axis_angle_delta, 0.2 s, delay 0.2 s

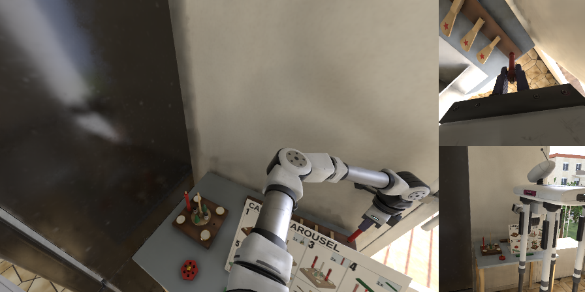R 707 -385 915, -1 -1 -100, 78 -62 0, 17. Base. Camera 253 29 1491, 77 27 -58, 33 -94 0

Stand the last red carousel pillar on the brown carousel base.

position: -1.2 6.3 4.2; rotation: -0.39 0.92 0.05 0.1; gripper: 0.0
base: 0.0 0.0 0.0
